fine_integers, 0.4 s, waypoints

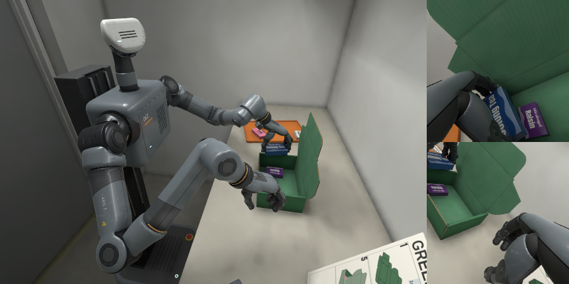R 528 -224 1005, 8 3 -100, 91 40 8, 40, tips 17 19 124, 26 75 124, 6 75 124, -15 75 121. L 586 121 968, 0 0 -100, -97 -25 0, 85, tips 17 4 123, 28 -96 124, 6 -98 124, -17 -96 121. Base. Camera 493 -674 1483, -18 83 -53, 98 20 -3
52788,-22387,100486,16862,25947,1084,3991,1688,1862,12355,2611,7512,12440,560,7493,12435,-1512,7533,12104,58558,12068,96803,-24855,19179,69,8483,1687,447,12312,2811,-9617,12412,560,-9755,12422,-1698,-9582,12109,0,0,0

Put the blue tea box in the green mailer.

52791,-22405,100493,16863,25950,1099,4031,1695,1841,12356,2638,7493,12438,560,7533,12411,-1513,7536,12100,59148,-2974,96286,-22387,22009,73,7012,1799,-1264,12500,2714,-8612,12525,560,-9516,12450,-1704,-9182,12128,10,0,-1
